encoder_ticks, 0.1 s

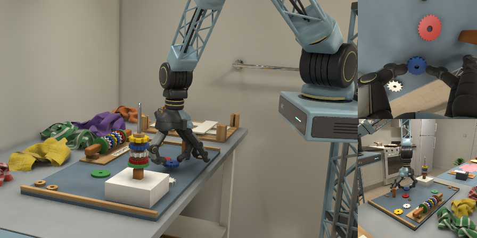R joints -46 49 -51 132 75 38 83, 527 22 820, 0 0 -100, -83 -56 0, 41, tips 0 -35 158, 30 114 166, 0 30 160, -30 114 165. Torso joints 509. Camera 495 1294 1243, 1 -98 -22, -100 -2 4
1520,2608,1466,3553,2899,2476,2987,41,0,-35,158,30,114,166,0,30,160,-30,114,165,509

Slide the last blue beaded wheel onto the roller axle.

1477,2580,1420,3552,2836,2499,3025,26,0,-29,156,30,106,171,0,21,157,-30,106,170,509
